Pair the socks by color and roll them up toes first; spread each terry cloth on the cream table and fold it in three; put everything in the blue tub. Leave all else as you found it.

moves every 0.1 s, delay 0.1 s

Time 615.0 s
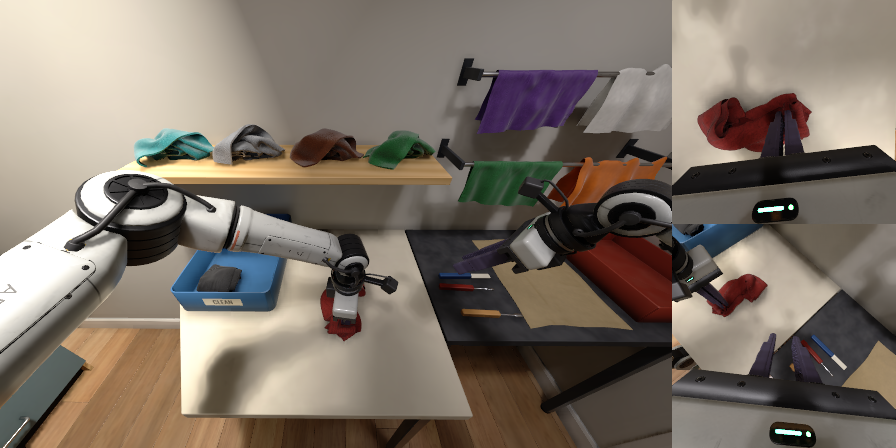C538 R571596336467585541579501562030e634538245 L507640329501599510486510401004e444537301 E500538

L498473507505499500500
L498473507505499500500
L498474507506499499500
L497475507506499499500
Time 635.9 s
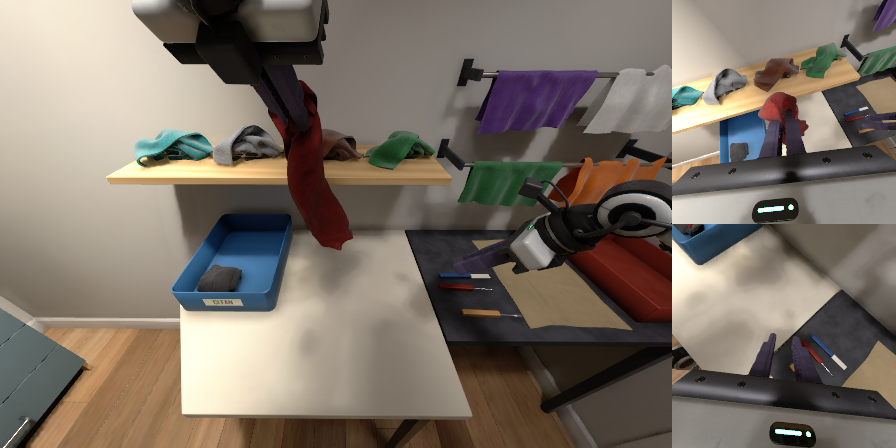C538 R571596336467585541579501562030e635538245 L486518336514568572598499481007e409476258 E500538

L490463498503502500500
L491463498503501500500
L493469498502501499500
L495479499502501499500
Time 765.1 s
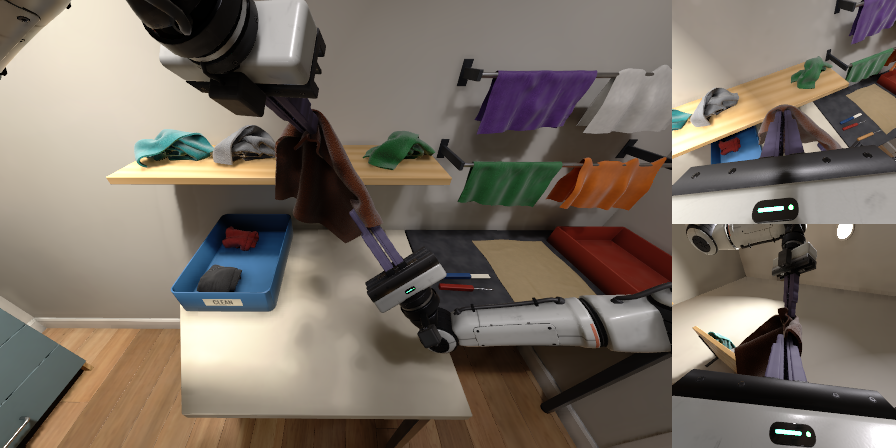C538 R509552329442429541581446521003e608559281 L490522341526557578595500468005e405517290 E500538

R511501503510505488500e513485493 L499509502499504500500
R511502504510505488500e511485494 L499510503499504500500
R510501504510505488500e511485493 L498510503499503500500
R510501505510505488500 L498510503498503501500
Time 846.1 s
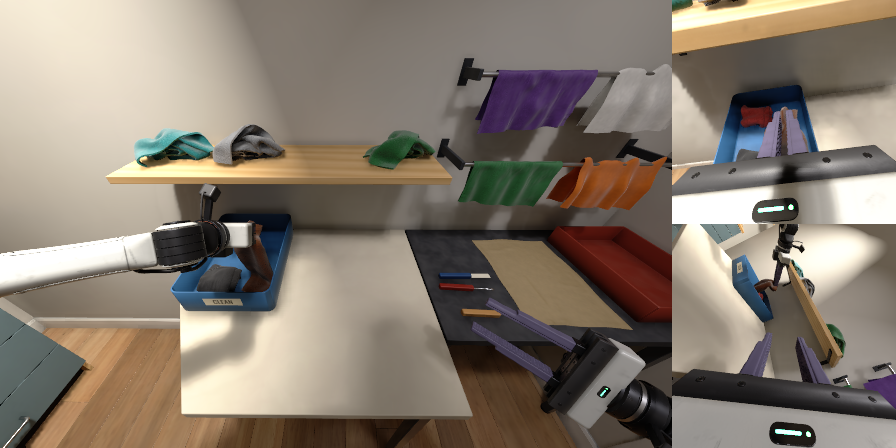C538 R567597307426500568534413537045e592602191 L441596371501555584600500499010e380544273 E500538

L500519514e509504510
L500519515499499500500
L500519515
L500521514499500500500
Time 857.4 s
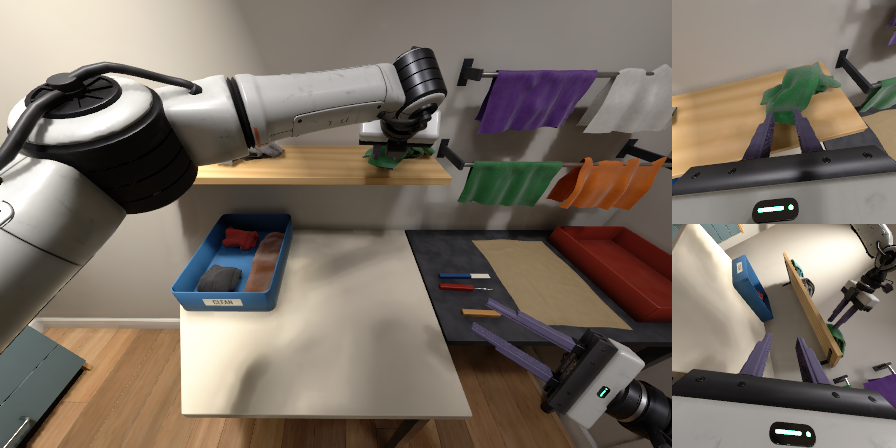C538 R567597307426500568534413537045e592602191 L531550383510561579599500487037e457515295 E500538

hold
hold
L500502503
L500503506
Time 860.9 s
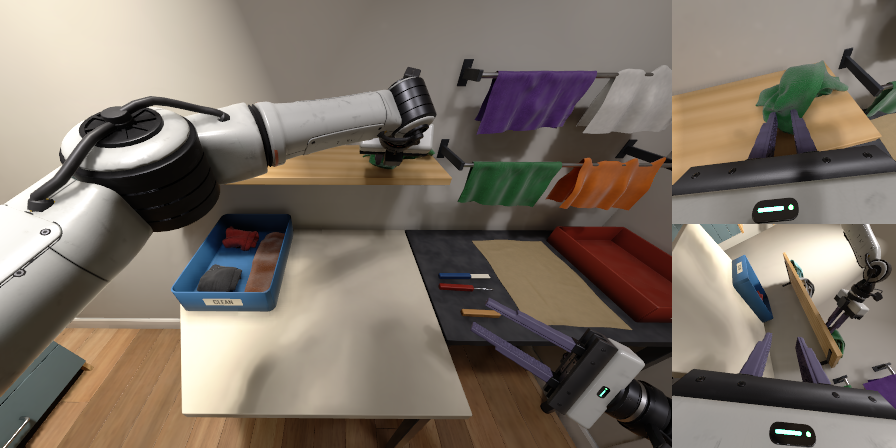C538 R567597307426499568534413536045e592602191 L532555389511559580599500487026e461520296 E500538

hold
L499506501499500500497
hold
L499505501498500501497
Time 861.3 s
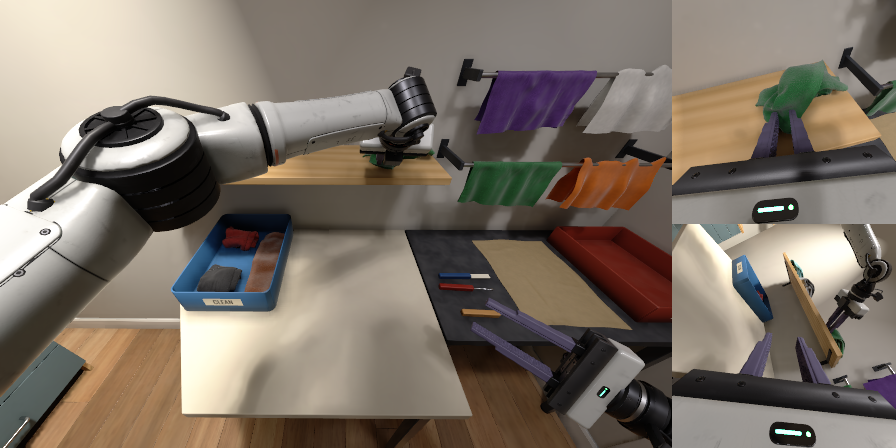C538 R567597307426499568534413536045e592602191 L532555389511559580599500486021e461520296 E500538

hold
L499506501499500500497
hold
L499506501499499501497
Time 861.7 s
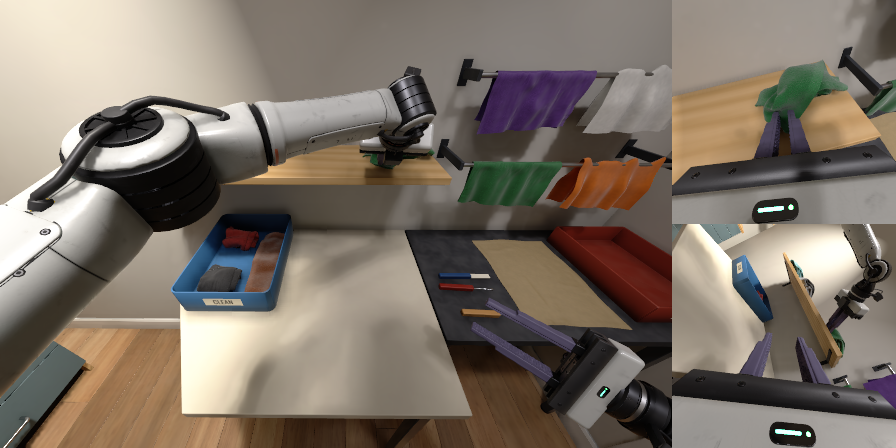C538 R567597307426499568534413536045e592602191 L532555389511559580599500486016e460520296 E500538

hold
L499506501499500501497
hold
L499506501498500500497
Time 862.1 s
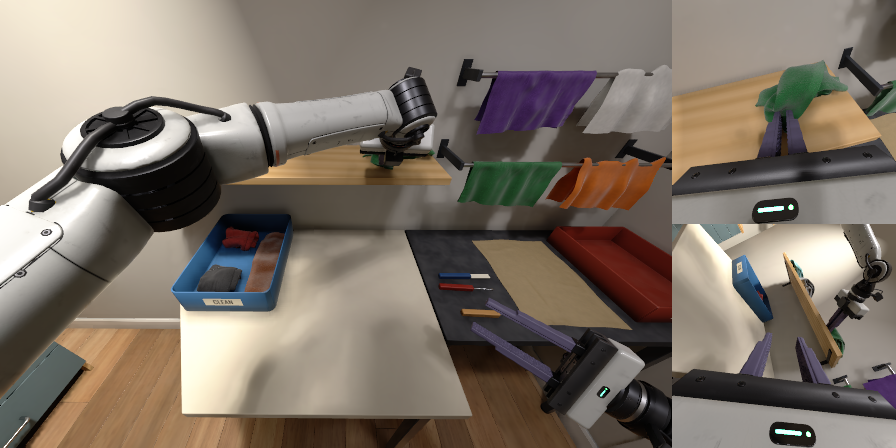C538 R567597307426499568534413536045e592602191 L532555389511559580599500486010e461520296 E500538

hold
L499507500
hold
hold
hold
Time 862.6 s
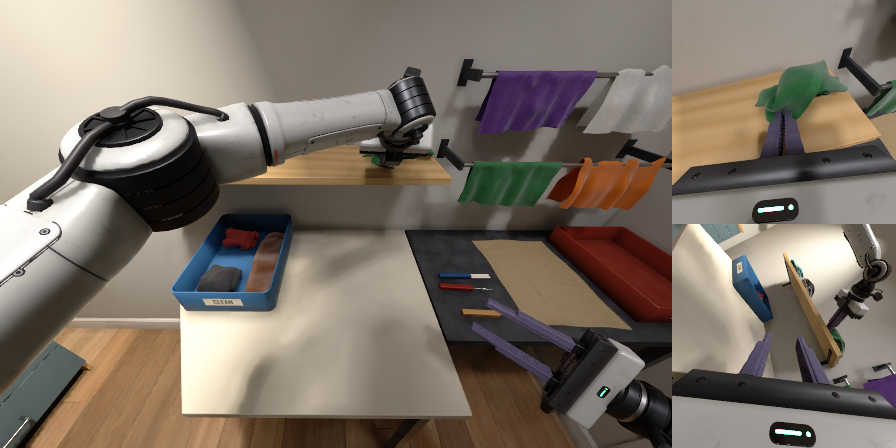C538 R567597307426499568534413536045e592602191 L532555389511559580599500486005e461520296 E500538

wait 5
L499506501498499501497
hold
hold
L499506500499500500500
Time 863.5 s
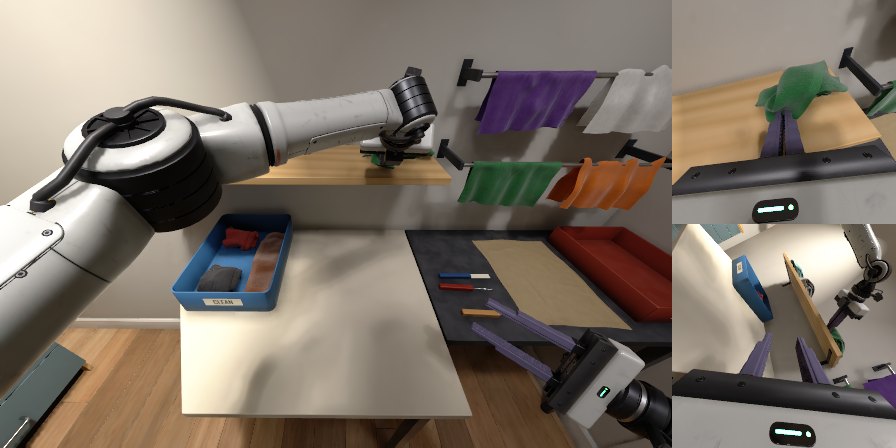C538 R567597307426499568534413536045e592602191 L532555389511559580599500487005e461520296 E500538

hold
hold
hold
L497499500
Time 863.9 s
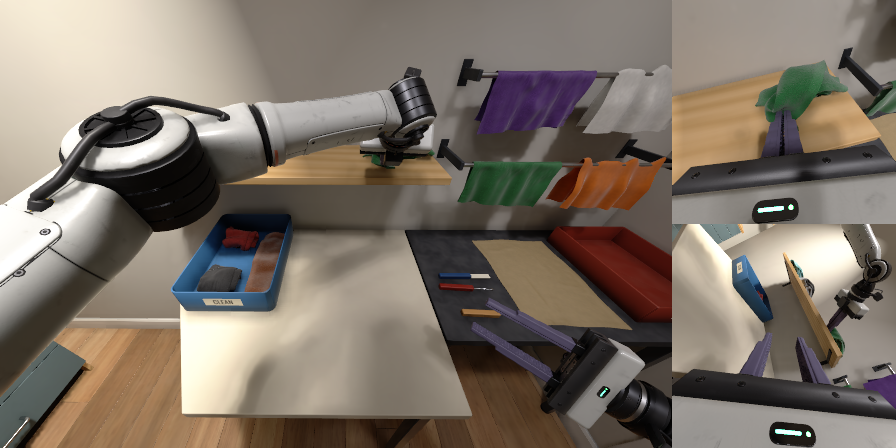C538 R567597307426499568534413536045e592602191 L532555389511559580599500486003e461520296 E500538

L496491499499502500500
L494479499500503500500
L491470497501503500500
L490468494501503500500
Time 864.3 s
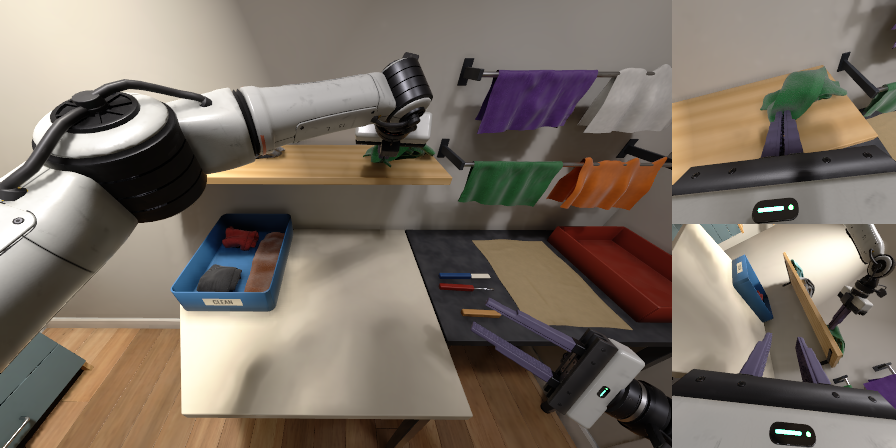C538 R567597307426500568534413537045e592602191 L530549388513559579599500484003e458518296 E500538

L488469494502503500500
L487470493502503499500
L485470491
L484470490501502500500
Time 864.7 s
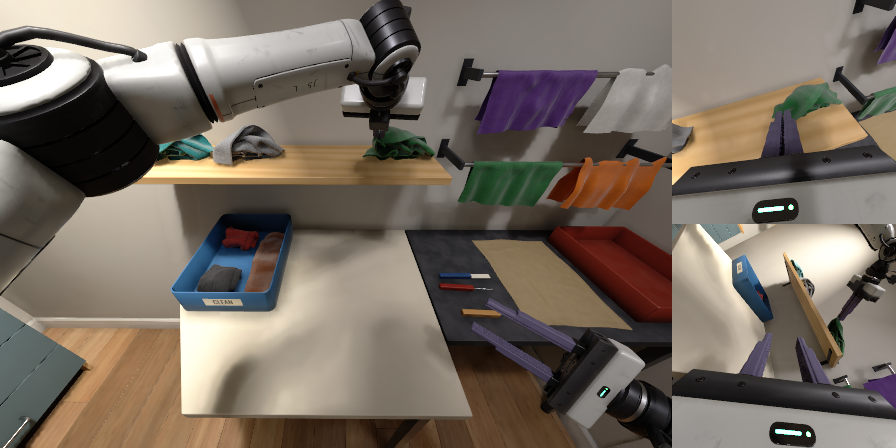C538 R567597307426500568534413537045e592602191 L525535385517557580598500479003e450511295 E500538

L483472489501502500500
L482475488502502500500
L482477487502502500500
L483480485501502499500
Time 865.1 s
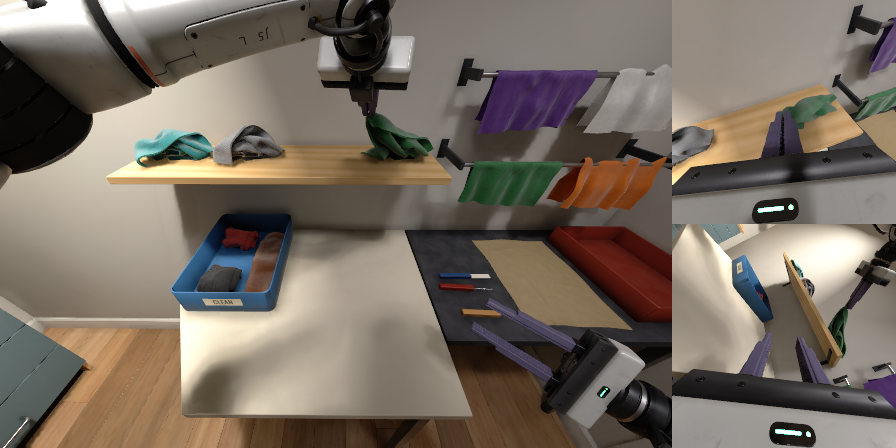C538 R567597307426500568534413537045e592602191 L517523380520555581597500476003e440505294 E500538

L483483483
L481485480
L480486478500500500500
L480487475501500500500
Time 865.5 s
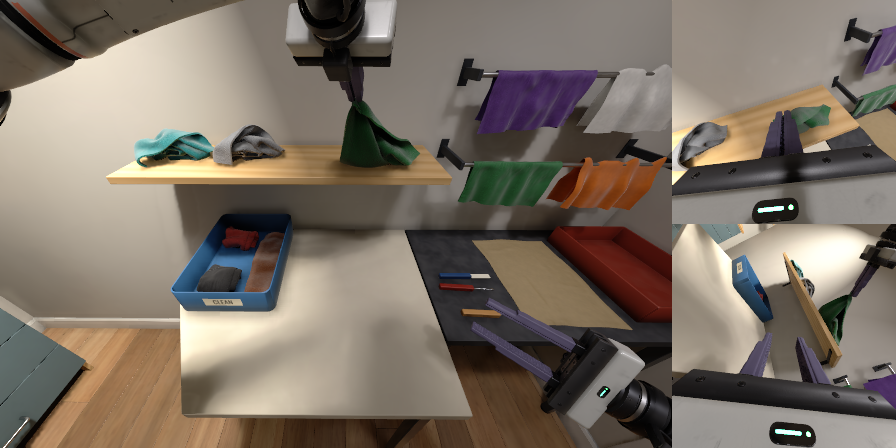C538 R567597307426500568534413537045e592602191 L509516372521554582597500475003e429501291 E500538

L481489473
L482491472
L484494472
L486499472499499501500e483493489
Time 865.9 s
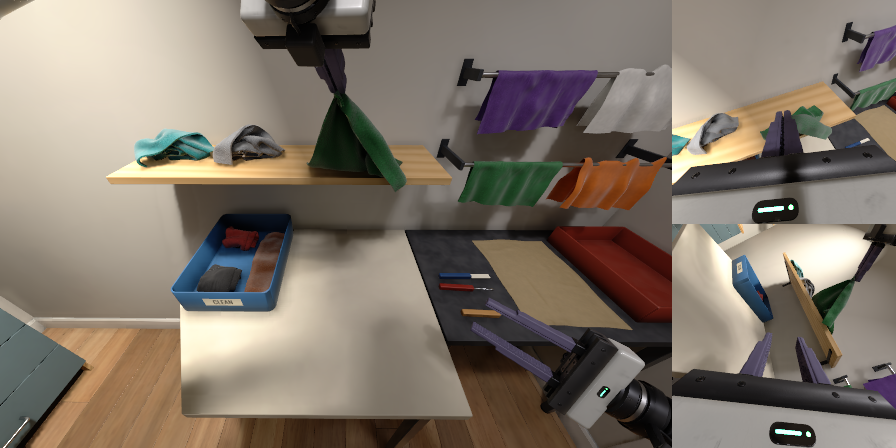C538 R567597307426499568534413537045e592602191 L501511360521553582597500475003e418499287 E500538

L488503471498499501500e486493489
L490506470497498501500
L491509471497498501500
L493509476497499501500
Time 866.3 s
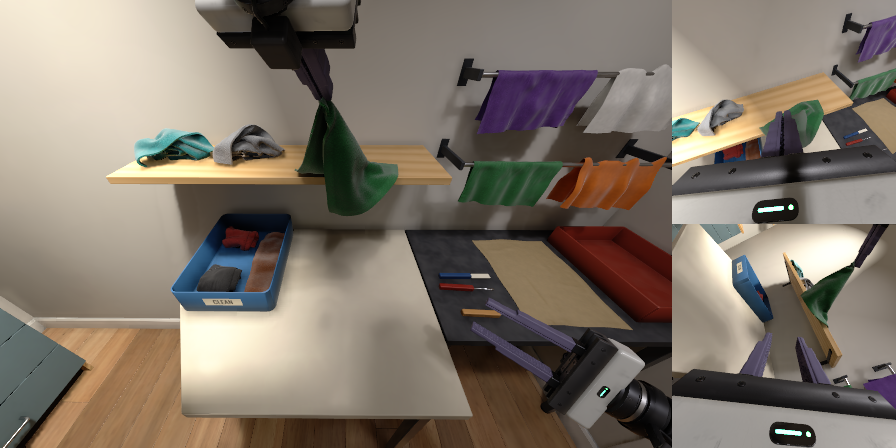C538 R567597307426499568534413537045e592602191 L495513347519555581597500477003e411496282 E500538

L496508482
L498505491498499500500
hold
L501500500
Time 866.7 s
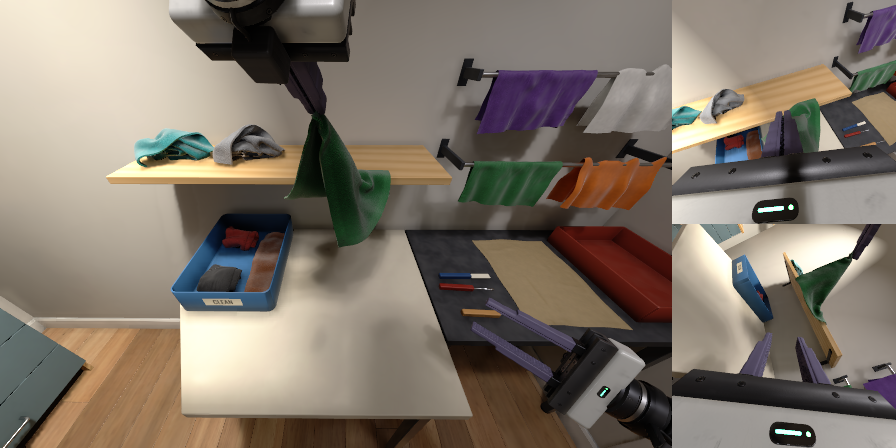C538 R567597307426500568534413537045e592602191 L494515340518557580598500478003e409496281 E500538

hold
hold
hold
hold
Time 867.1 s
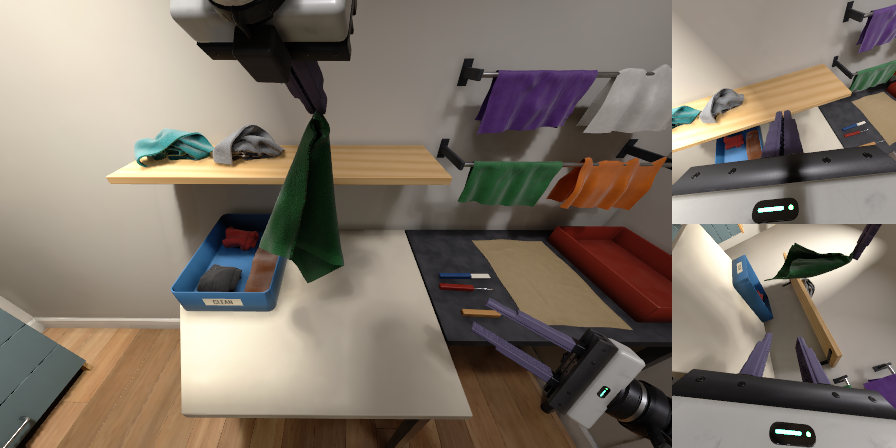C538 R567597307426500568534413537045e592602191 L494515340518558580598500478003e409496281 E500538

hold
hold
hold
hold
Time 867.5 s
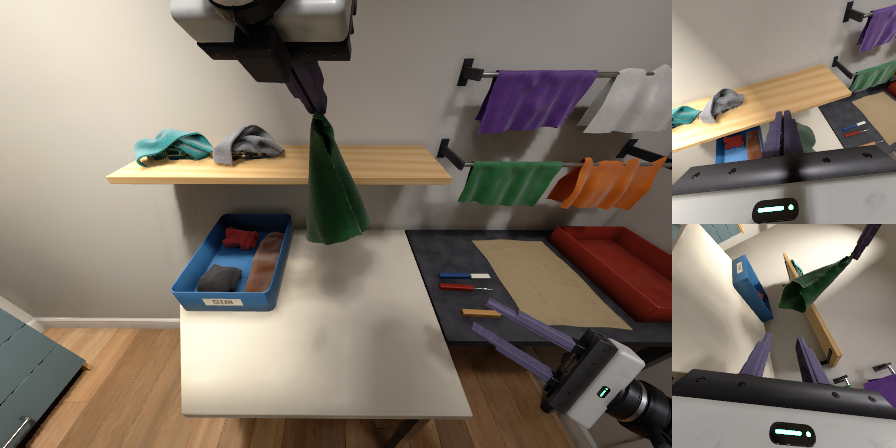C538 R567597307426500568534413537045e592602191 L494515340518558580598500478003e409496281 E500538

hold
hold
hold
hold
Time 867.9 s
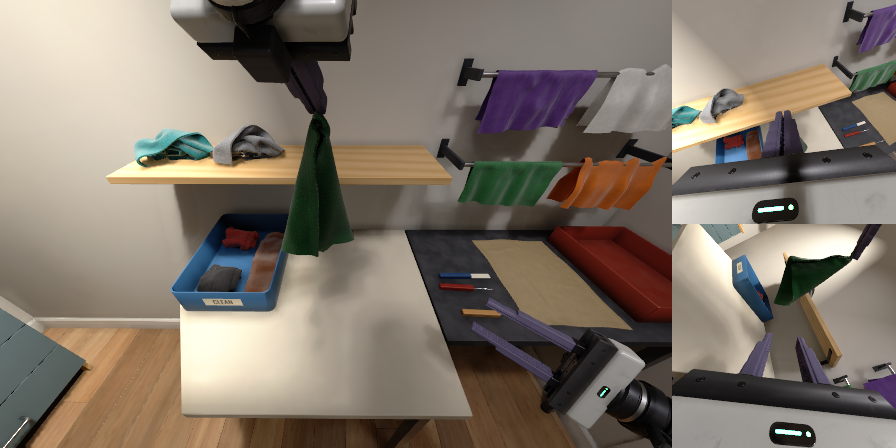C538 R567597307426500568534413537045e592602191 L494515340518558580598500478003e409496281 E500538

hold
hold
hold
hold
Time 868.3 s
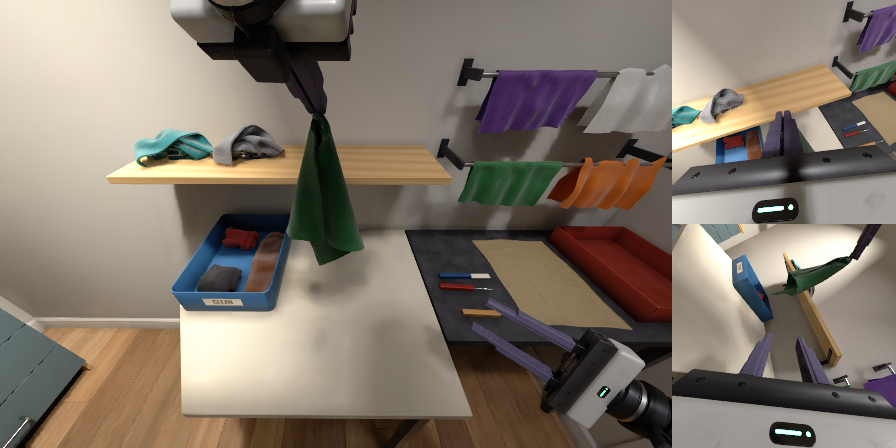C538 R567597307426500568534413537045e592602191 L494515340518558580598500478003e409496281 E500538

hold
hold
hold
hold
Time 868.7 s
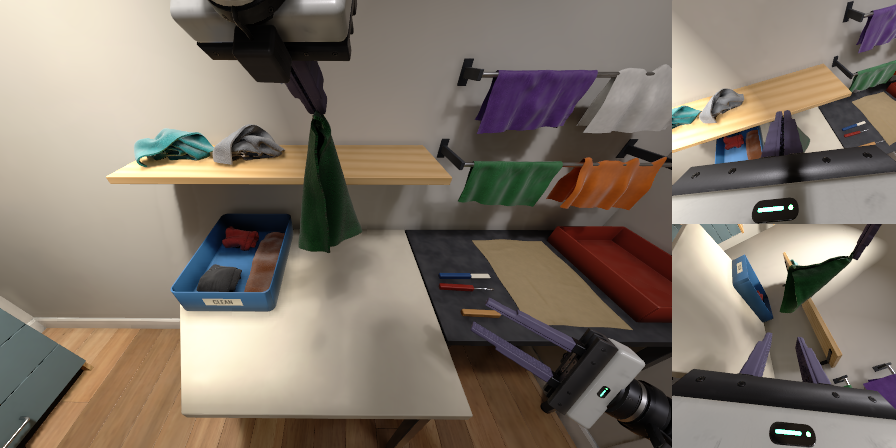C538 R567597307426500568534413537045e592602191 L494515340518558580598500478003e409496281 E500538

hold
hold
hold
hold
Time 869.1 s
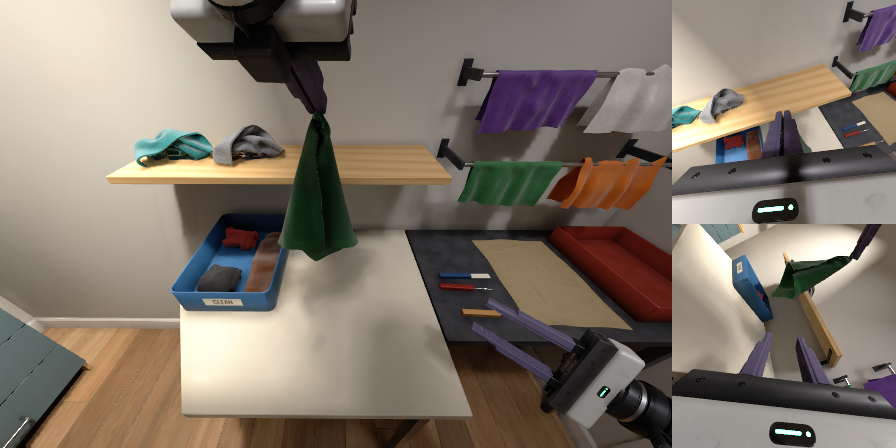C538 R567597307426500568534413537045e592602191 L494515340518558580598500478003e409496281 E500538

hold
hold
hold
hold
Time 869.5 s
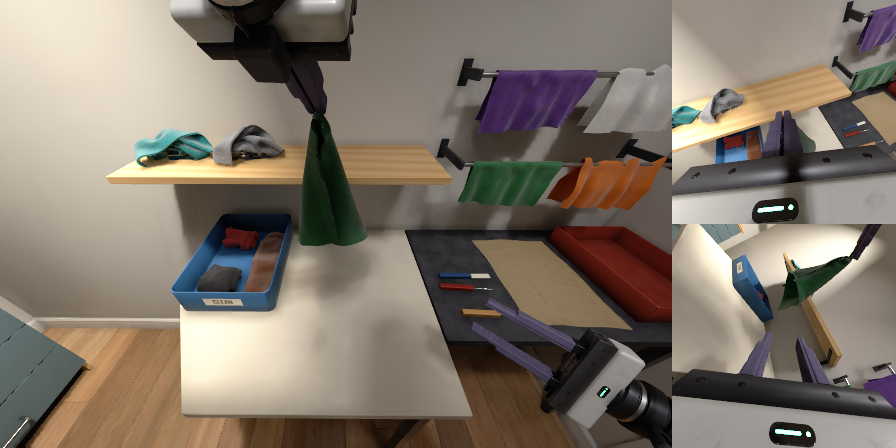C538 R567597307426500568534413537045e592602191 L494515340518558580598500478003e409496281 E500538

hold
hold
hold
hold
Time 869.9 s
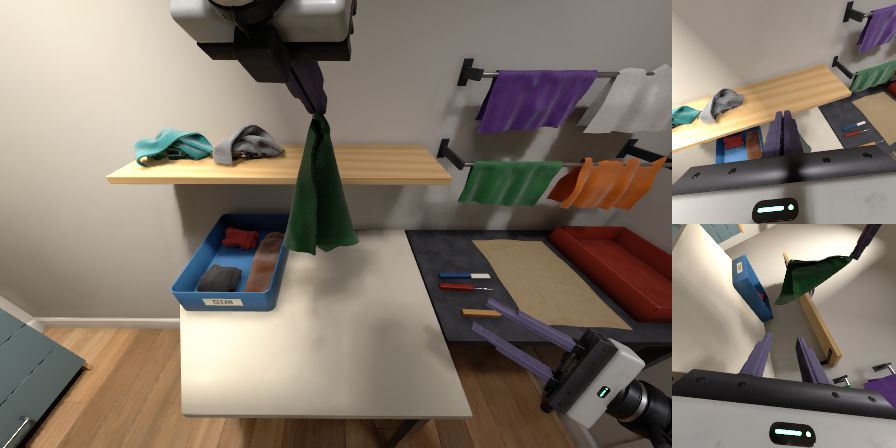C538 R567597307426500568534413537045e592602191 L494515340518558580598500478003e409496281 E500538

hold
hold
hold
hold
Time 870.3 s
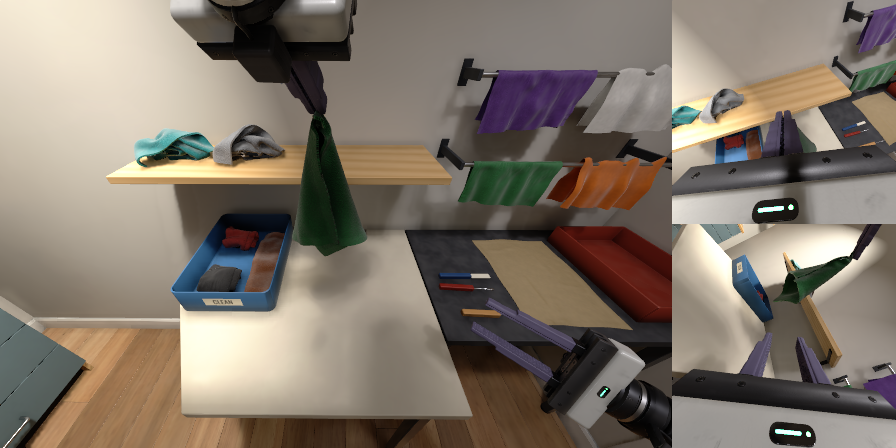C538 R567597307426500568534413537045e592602191 L494515340518558580598500478003e409496281 E500538

hold
hold
hold
hold
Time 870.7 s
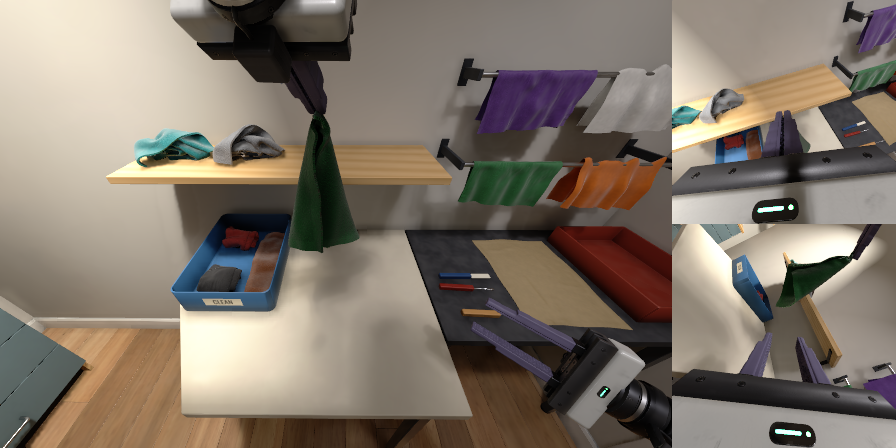C538 R567597307426500568534413537045e592602191 L494515340518558580598500478003e409496281 E500538

hold
hold
hold
hold
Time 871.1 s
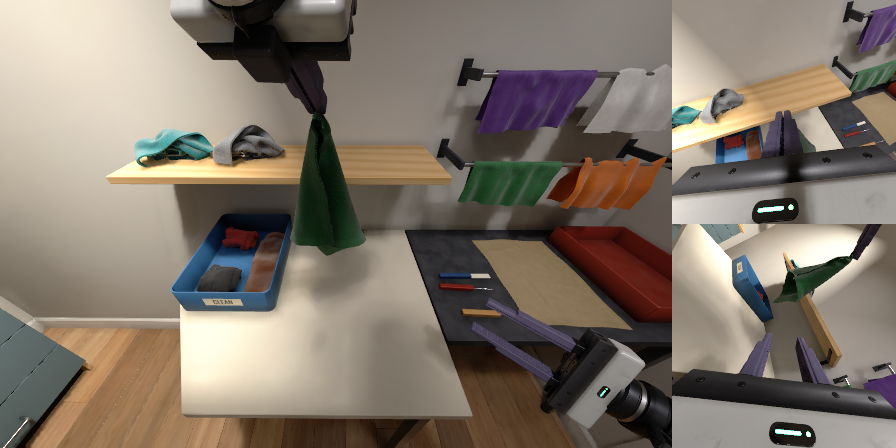C538 R567597307426500568534413537045e592602191 L494515340518558580598500478003e409496281 E500538

hold
hold
hold
hold
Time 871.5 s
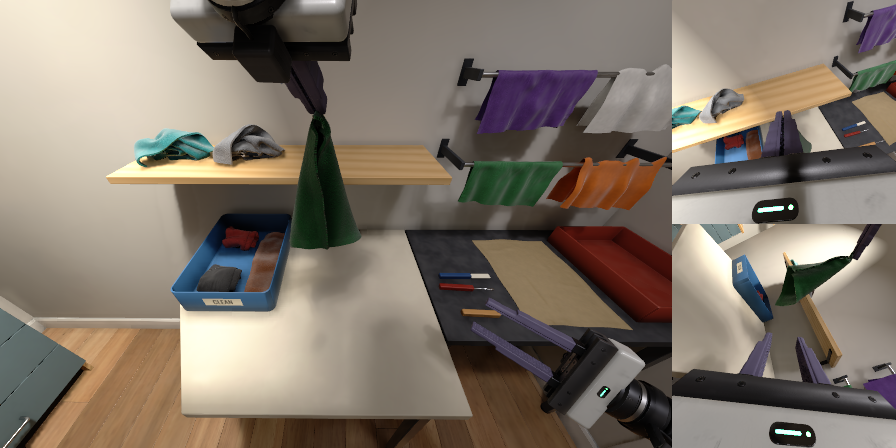C538 R567597307426500568534413537045e592602191 L494515340518558580598500478003e409496281 E500538

hold
hold
hold
hold
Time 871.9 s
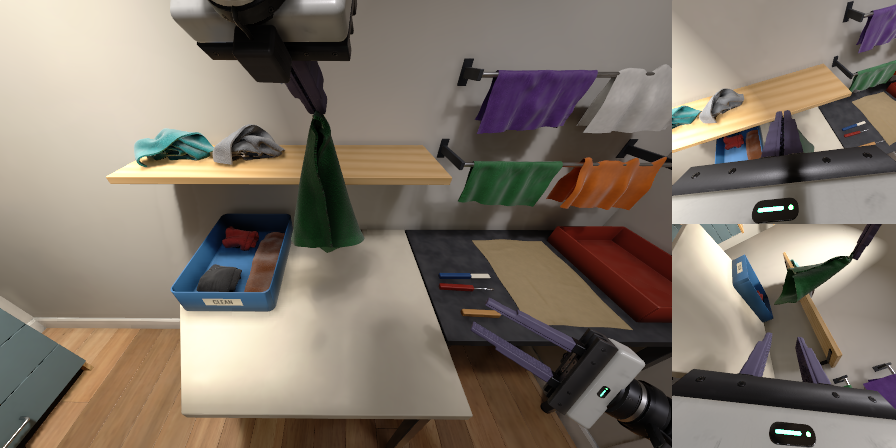C538 R567597307426500568534413537045e592602191 L494515340518558580598500478003e409496281 E500538

hold
hold
hold
hold
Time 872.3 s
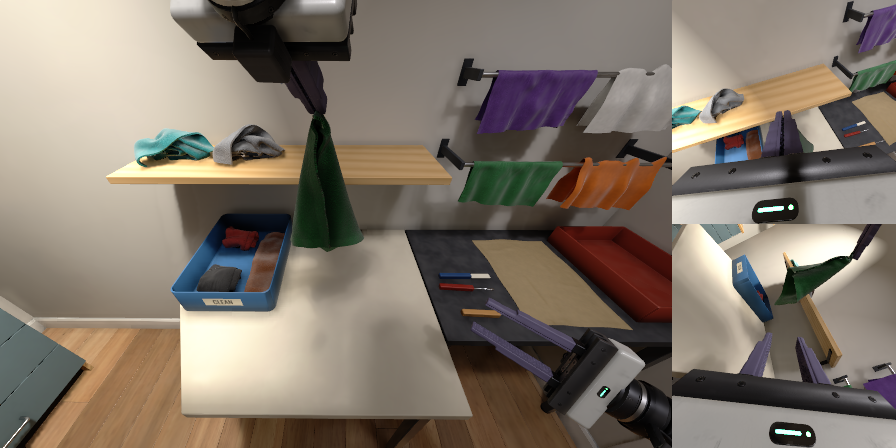C538 R567597307426500568534413537045e592602191 L494515340518558580598500478003e409496281 E500538

hold
hold
hold
hold
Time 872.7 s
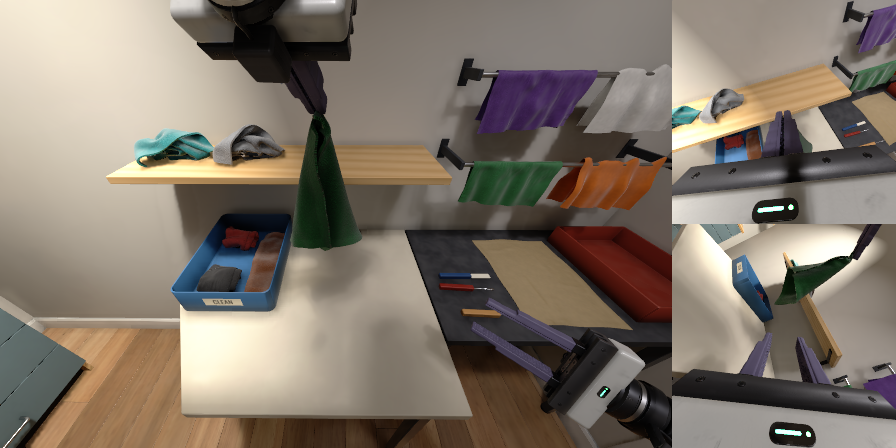C538 R567597307426500568534413537045e592602191 L494515340518558580598500478003e409496281 E500538

hold
hold
hold
hold
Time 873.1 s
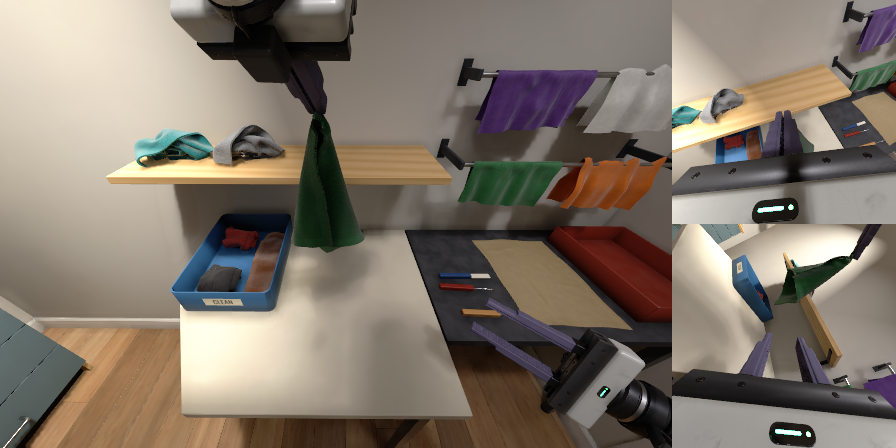C538 R567597307426500568534413537045e592602191 L494515340518558580598500478003e409496281 E500538

hold
hold
hold
hold
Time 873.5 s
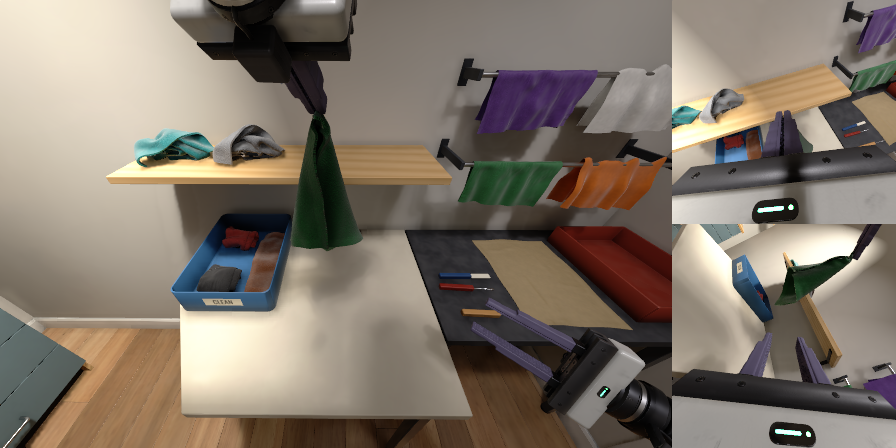C538 R567597307426500568534413537045e592602191 L494515340518558580598500478003e409496281 E500538

hold
hold
hold
hold
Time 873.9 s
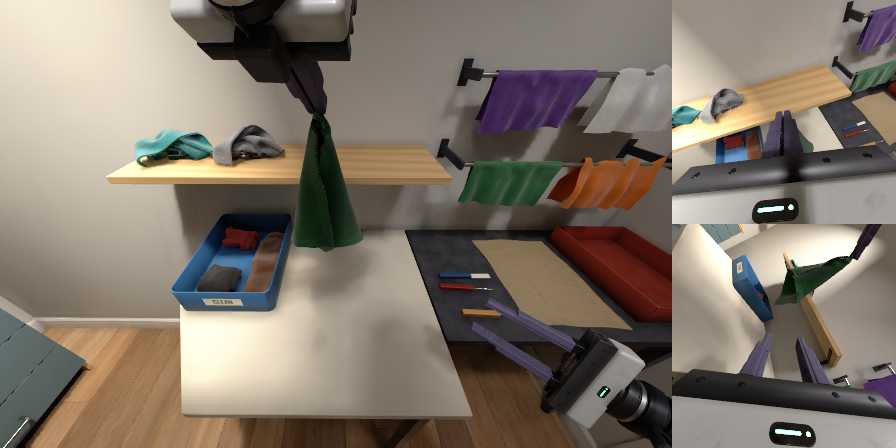C538 R567597307426500568534413537045e592602191 L494515340518558580598500478003e409496281 E500538

hold
hold
hold
hold
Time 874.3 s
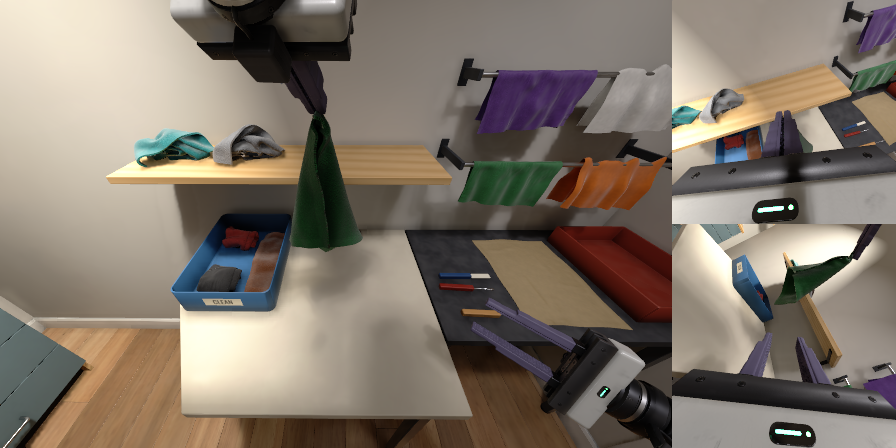C538 R567597307426500568534413537045e592602191 L494515340518558580598500478003e409496281 E500538

hold
hold
hold
hold
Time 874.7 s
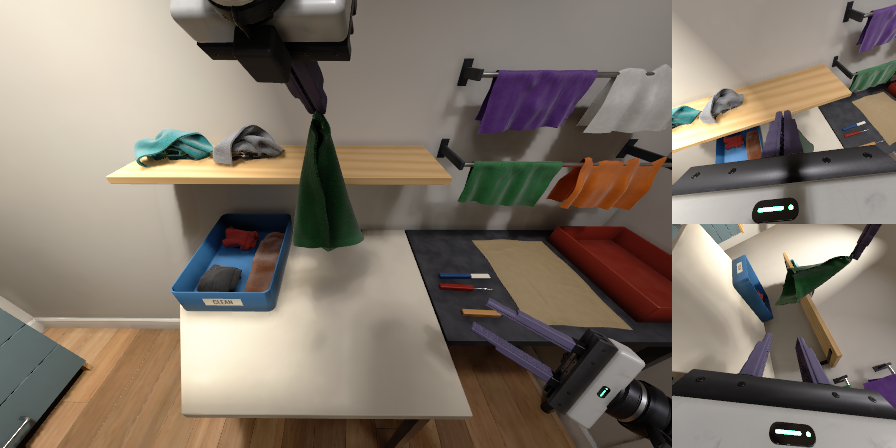C538 R567597307426500568534413537045e592602191 L494515340518558580598500478003e409496281 E500538

hold
hold
hold
hold
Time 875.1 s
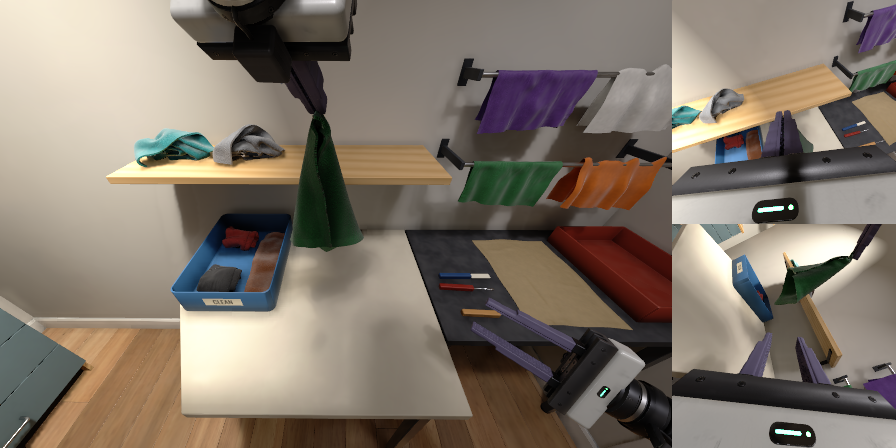C538 R567597307426500568534413537045e592602191 L494515340518558580598500478003e409496281 E500538

hold
hold
R496498501498499502481
R491497503496496504500
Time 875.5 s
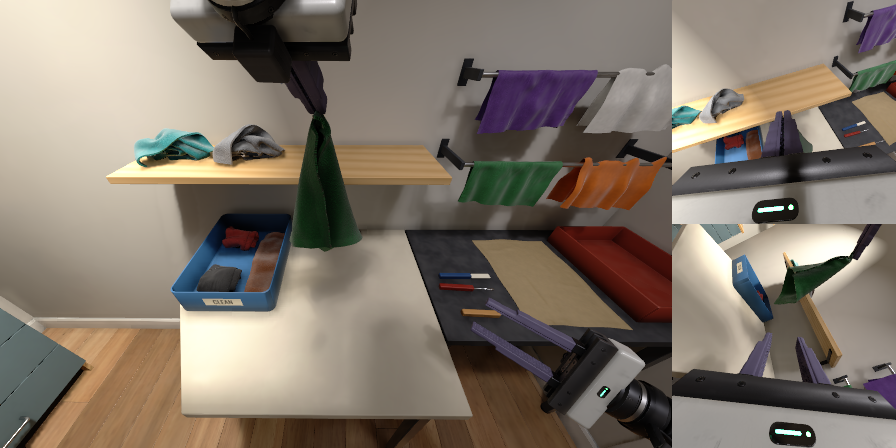C538 R567597307426500568534414537045e592602191 L494515340518558580598500478003e409496281 E500538

R485494505494494507500
R481493506493493509500
R479492506492493510500
R479491506492492510500
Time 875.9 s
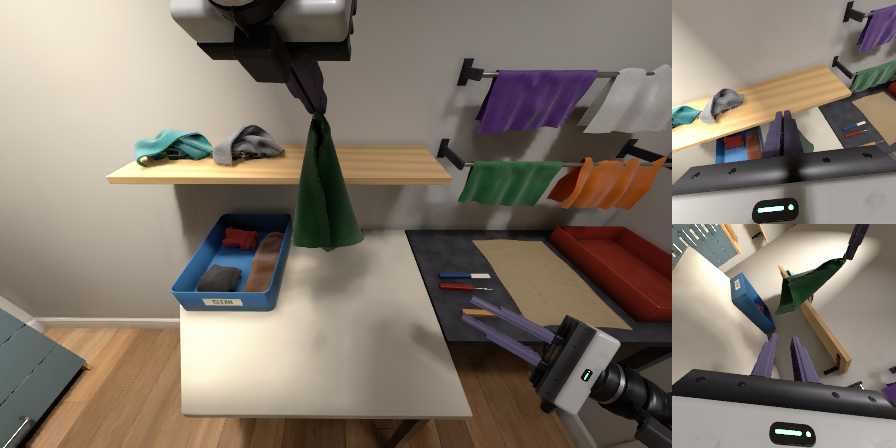C538 R560594310421497561540422548026e596602195 L494515340518558580598500479003e409496281 E500538

R480491506492492510500
R480491506492493510500
R479491506492493510500
R478491506492492509500
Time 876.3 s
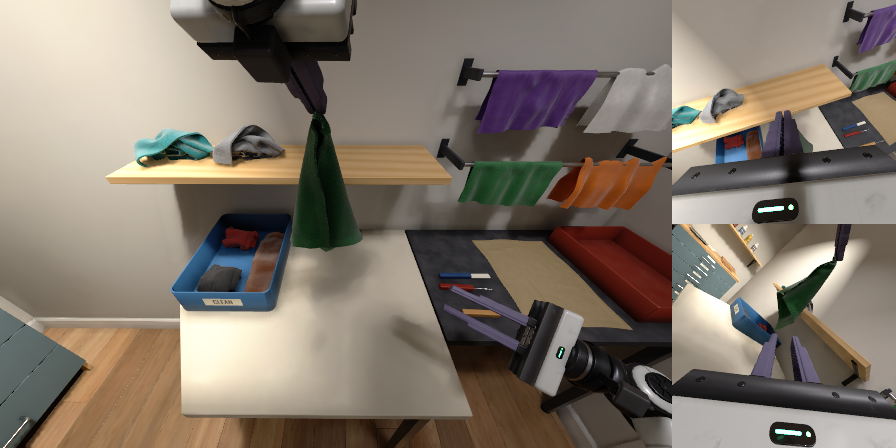C538 R551590312415491552545436562026e599603202 L494515340518558580598500479003e409496281 E500538

R479491506492492509500
R479491506492493510500
R478491506492492509500
R477491505492491507500
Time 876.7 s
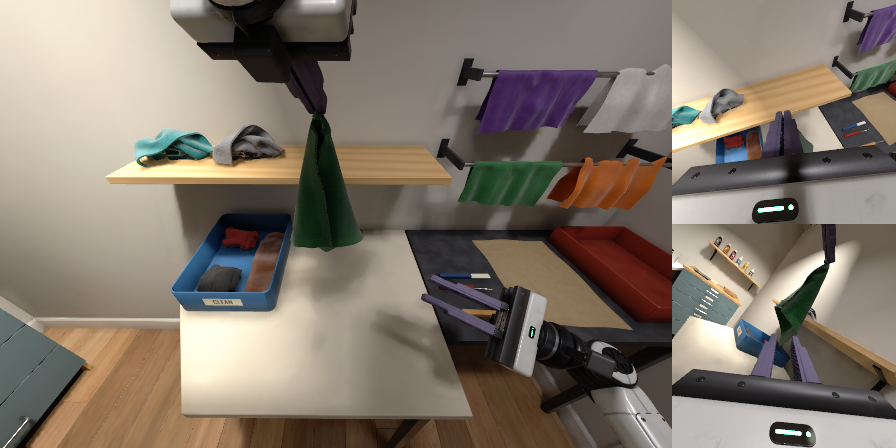C538 R541586315411484543545451575026e600605211 L494515340517558580598500479003e409496281 E500538

R477492505491490506500
R478492506491490506500
R477491506491491506500
R477491505491491506500
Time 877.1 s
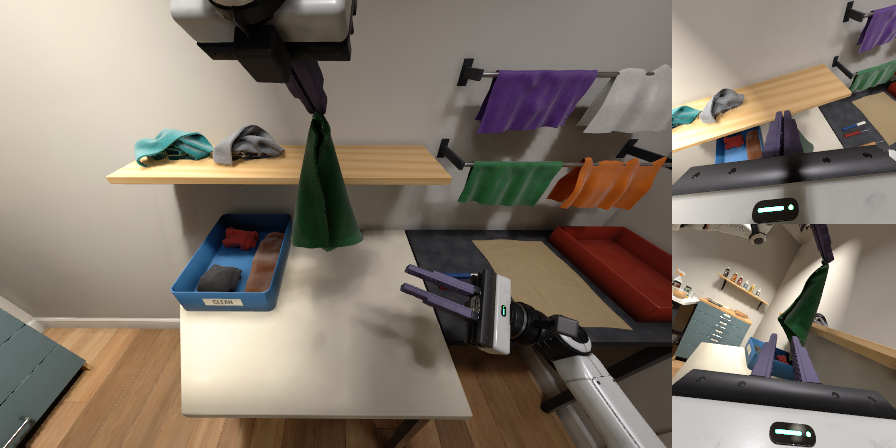C538 R531582318407479531537466587026e600606221 L494515340517558580598500479003e409496281 E500538

R476491505491490506500
R476491505491490505500
R476491505491490505500
R476491505491490506500
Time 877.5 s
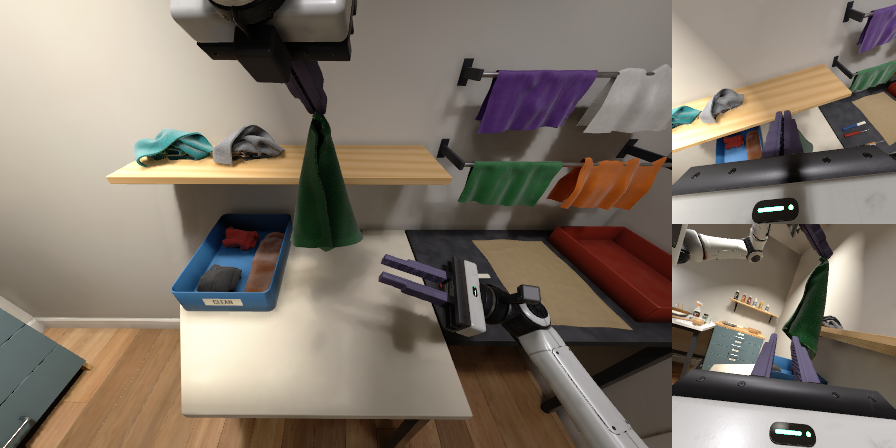C538 R520578320405475520525481595026e598606232 L494515340517558580598500479003e409495281 E500538

R476491505491491506500
R477491505491491506500
R481492504492493505500
R486495503495495503500
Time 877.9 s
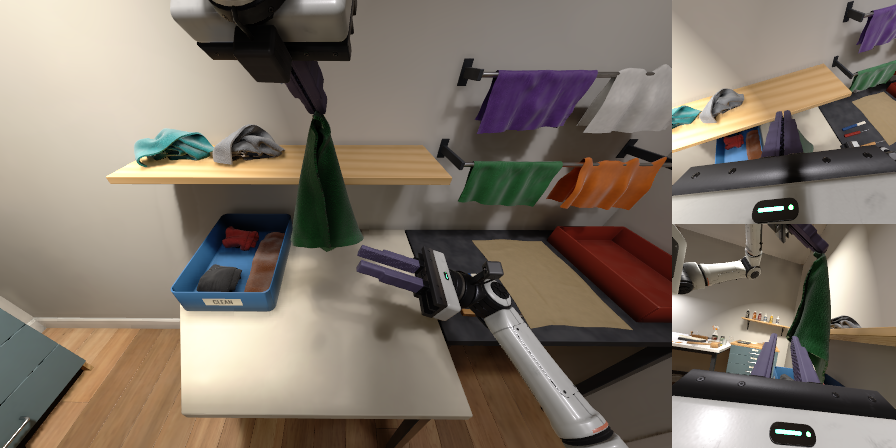C538 R510574322406468510511497599026e592607243 L494515340517558580598500479003e409495281 E500538

R493498502497497501500
R498499501
hold
hold
hold
